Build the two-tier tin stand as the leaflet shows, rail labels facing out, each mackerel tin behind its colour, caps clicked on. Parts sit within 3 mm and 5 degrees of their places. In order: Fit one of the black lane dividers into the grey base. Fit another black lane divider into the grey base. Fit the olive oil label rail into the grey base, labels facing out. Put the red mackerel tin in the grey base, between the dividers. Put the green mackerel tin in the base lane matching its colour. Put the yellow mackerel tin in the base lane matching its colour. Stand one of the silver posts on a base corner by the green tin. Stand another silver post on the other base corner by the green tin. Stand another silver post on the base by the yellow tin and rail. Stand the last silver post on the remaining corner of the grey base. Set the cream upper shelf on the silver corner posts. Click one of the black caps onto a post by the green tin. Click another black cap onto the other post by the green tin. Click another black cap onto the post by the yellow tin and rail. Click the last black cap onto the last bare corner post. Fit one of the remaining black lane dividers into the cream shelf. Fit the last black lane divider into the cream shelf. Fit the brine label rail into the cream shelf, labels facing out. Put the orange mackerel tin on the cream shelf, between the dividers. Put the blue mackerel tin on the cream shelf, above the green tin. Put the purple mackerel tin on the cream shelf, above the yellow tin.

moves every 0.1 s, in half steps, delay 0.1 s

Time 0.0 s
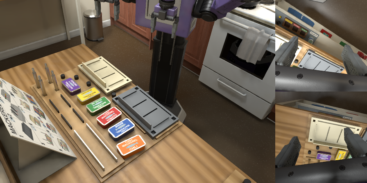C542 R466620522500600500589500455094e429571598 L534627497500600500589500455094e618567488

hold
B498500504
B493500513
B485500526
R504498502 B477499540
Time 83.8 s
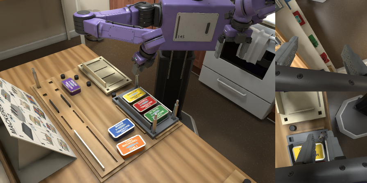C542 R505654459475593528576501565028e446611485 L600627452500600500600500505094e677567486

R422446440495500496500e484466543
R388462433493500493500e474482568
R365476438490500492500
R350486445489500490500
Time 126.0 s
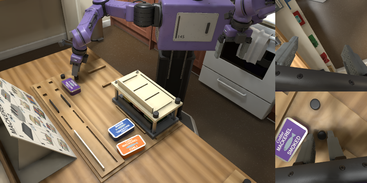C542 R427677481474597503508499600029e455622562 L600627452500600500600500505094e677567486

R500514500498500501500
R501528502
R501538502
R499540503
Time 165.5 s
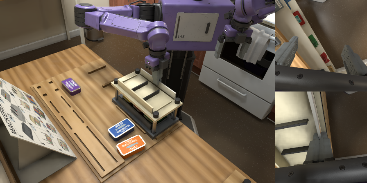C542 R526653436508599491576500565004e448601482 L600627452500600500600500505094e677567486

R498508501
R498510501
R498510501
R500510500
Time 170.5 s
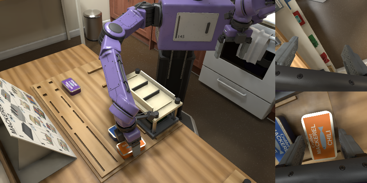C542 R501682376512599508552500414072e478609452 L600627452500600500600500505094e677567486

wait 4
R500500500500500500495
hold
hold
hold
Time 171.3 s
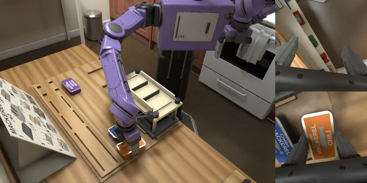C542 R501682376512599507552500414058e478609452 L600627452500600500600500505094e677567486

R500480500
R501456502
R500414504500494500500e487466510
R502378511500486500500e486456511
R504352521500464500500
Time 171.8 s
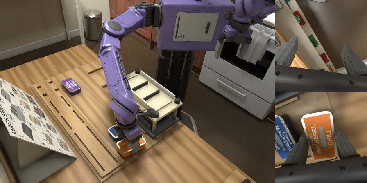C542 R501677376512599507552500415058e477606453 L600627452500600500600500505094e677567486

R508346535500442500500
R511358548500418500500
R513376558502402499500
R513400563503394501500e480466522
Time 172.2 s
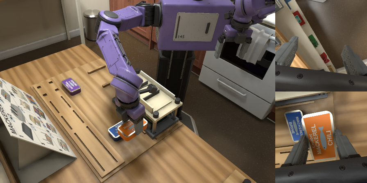C542 R502654380510599509572499431058e474597456 L600627452500600500600500505094e677567486

R513418563503390501500e479478520
R515434562501390502500e476486522
R514446560500388500500e475490520
R514454560500388500500e473494521
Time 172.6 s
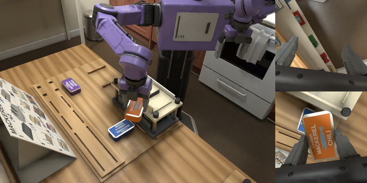C542 R504640390503599513598500481058e471592460 L600627452500600500600500505094e677567486

R512460561501388502500e473498521
R515468562501388502500e473502521
R515474562503390501500e474508519
R515482559503390501500
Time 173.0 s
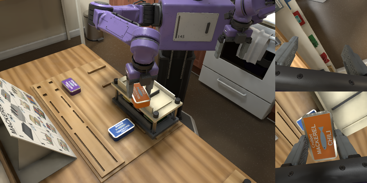C542 R506633399495599512592500540058e466592464 L600627452500600500600500505094e677567486

R515486559503388501500
R514492557500388500500
R515496559500390500500e469524522
R515502559500390500500e471534518
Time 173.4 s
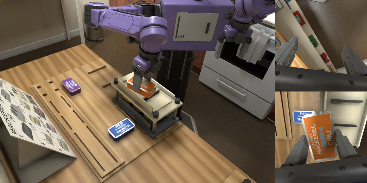C542 R508631408489599507553500585058e462594467 L600627452500600500600500505094e677567486

R517508558501390502500
R516516556501390502500
R518526555501392502500
R518542555500394500500e470558523
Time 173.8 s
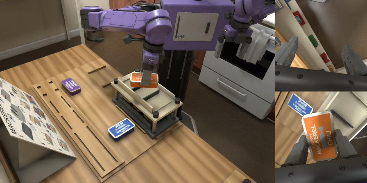C542 R511632417486599499496500600058e457599470 L600627452500600500600500505094e677567486

R517558553502400499500e471564525
R512566542502422499500e478562521
R508562528500448500500
R506544513500472500500
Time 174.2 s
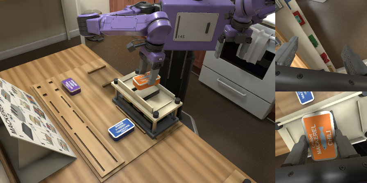C542 R514640425489599492445500583058e453608474 L600627452500600500600500505094e677567486

hold
hold
R501502502
hold
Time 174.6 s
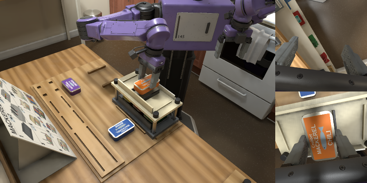C542 R514645426490599491435500576058e452612475 L600627452500600500600500505094e677567486

hold
R498508501
R497520499500502500500
R497530499
R499536498
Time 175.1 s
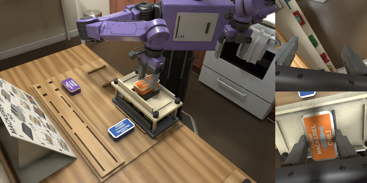C542 R514647427490599491435500576058e451613475 L600627452500600500600500505094e677567486

R500530500
R500524500500500500510
R500514500500500500503
hold
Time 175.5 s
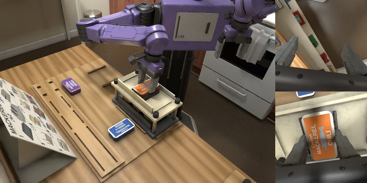C542 R514652426490599491436500576066e451615476 L600627452500600500600500505094e677567486

hold
hold
hold
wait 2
R500482500
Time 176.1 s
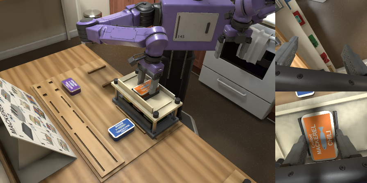C542 R514653426490599491436500576061e451615476 L600627452500600500600500505094e677567486

R499466498
R488448484502500499500
R474444466503500498500e505484492
R450456435506500494500e504494491
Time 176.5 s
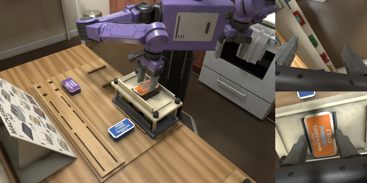C542 R513648425490599492436500577061e451613476 L600627452500600500600500505094e677567486

R430480410508500490511e510508489
R416516392510500489500e508526490
R414550389510498489500e514540484
R420584399506498491500
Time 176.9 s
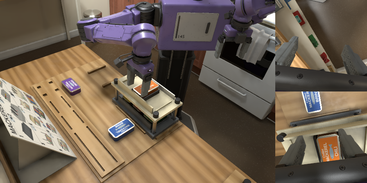C542 R503645412495600496436500576072e452613474 L600627452500600500600500505094e677567486

R432608413505498492500
R449628433504500495500
R464636454e514560496
R479622473e509554504
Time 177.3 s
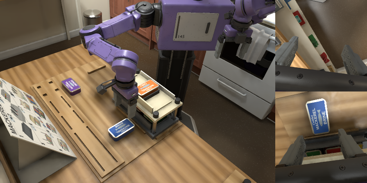C542 R492661399500600501435499576072e455621472 L600627452500600500600500505094e677567486

R488596489
R497558495497500499500
hold
R500510500
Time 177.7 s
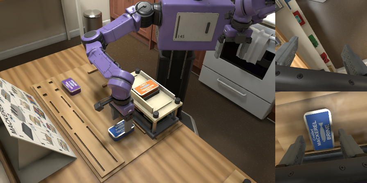C542 R490675396500600501435499576072e456628472 L600627452500600500600500505094e677566486

hold
hold
hold
R500512500
R500524500
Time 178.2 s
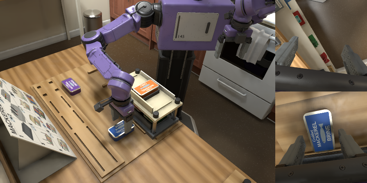C542 R490676396500600500435500576072e456628472 L600627452500600500600500505094e677566486

R500534500
R500534500
R500526500
hold
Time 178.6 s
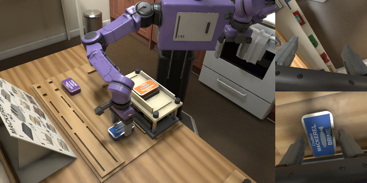C542 R490681396500600500435500576072e456630473 L600627452500600500600500505094e677566486

R500506500
R500502500500500500481
hold
hold
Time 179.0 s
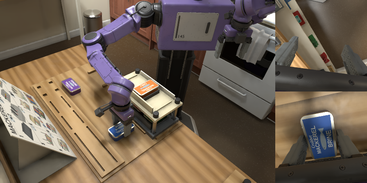C542 R490682396500600500435500576057e456630473 L600627452500600500600500505094e677566486

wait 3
R500482500
R500458500e500490496
R499420498e499478494
R500388500e500466488
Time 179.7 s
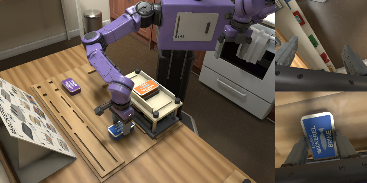C542 R490679396500600500435500576058e456630473 L600627452500600500600500505094e677566486

R503362501
R507348503
R520344509
R538350519
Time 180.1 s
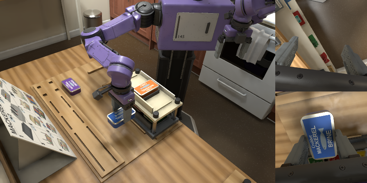C542 R490662396500600500435500576058e456623471 L600627452500600500600500505094e677567486

R568368533e514438477
R595394547
R619432558
R631470562
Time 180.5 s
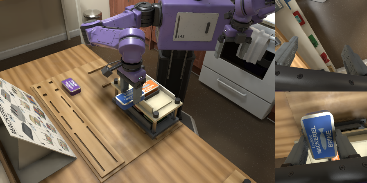C542 R501639401500600500435500576058e457613468 L600627452500600500600500505094e677566486

R632510564
R621540559e526514474
R591556544
R558556530
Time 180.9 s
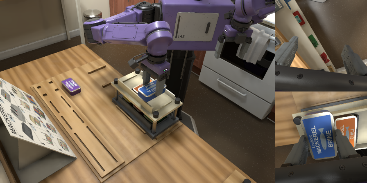C542 R521640410499600500435500576058e461609464 L600627452500600500600500505094e677566486

R530540514
hold
R505508504
hold
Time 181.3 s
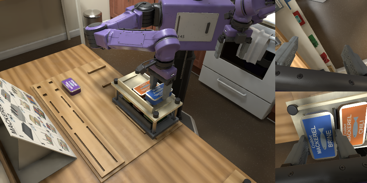C542 R526646412500600500435500576058e463613463 L600627452500600500600500505094e677567486

hold
hold
R500508500
R499520498
R499530498
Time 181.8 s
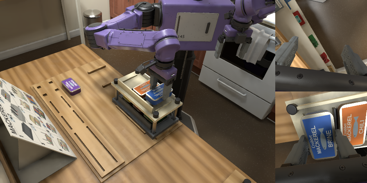C542 R526646413500600500435500576058e463614463 L600627452500600500600500505094e677567486

R502534499
R502530499
R503524498500500500510
R502514499500500500503
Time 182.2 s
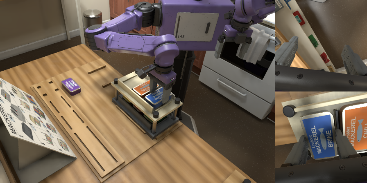C542 R526651412500600500435500576058e462616463 L600627452500600500600500505094e677567486

hold
hold
hold
hold
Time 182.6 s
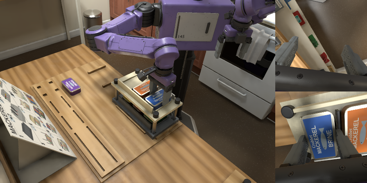C542 R526653412500600500435500576061e463617463 L600627452500600500600500505094e677567486

R500500500
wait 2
R498500504
R494498506
R494492506
R498482504
R497470502
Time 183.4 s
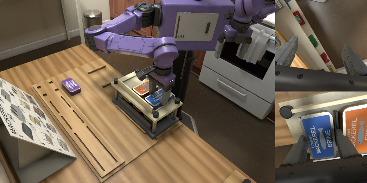C542 R526653413500600500435500576061e462617464 L600627452500600500600500505094e677567486

R493458504500504500500e497484502
R467452516500514500500
R438452529500528500500
R399466546500544500500
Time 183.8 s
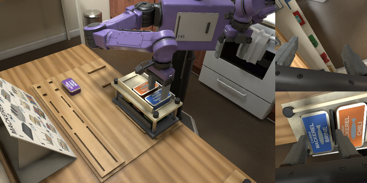C542 R523646414500600500438500578061e461614464 L600627452500600500600500505094e677566486

R372482559502556499500
R354500568502564499500
R347514572502566499511
R347522572501568502500
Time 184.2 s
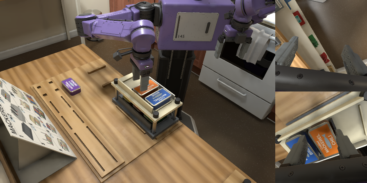C542 R504643423501600500463500593061e449610478 L600627452500600500600500505094e677566486

R347530572501568502500
R348534574503568501500
R348538574503568501500
R349542571503566501500
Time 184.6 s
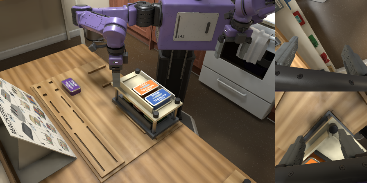C542 R481648434500600500499500600072e440610502 L600627452500600500600500505094e677566486

R350546570501566502500e500492637
R352550569501566502500e506490623
R353554570501564502500
R355558569501564502500
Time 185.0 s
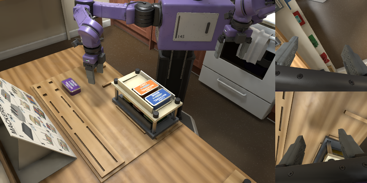C542 R457655445501600500534500594072e439610524 L600627452500600500600500505094e677567486

R358566567500562500500
R365574563500560500500
R376580558499554503500
R405578545499540503500
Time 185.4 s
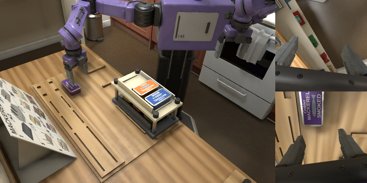C542 R435666456501600500564499577072e442610538 L600627452500600500600500505094e677566486

R438568529499526503500
R467544516
R487524506501506502500
hold
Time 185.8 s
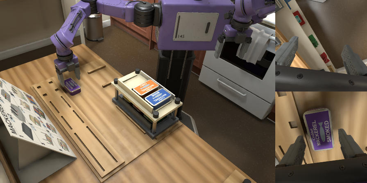C542 R425676461500600500574500567072e443611542 L600627452500600500600500505094e677566486

hold
R500500500500500500500
hold
R500500500
R500510500
R502522499
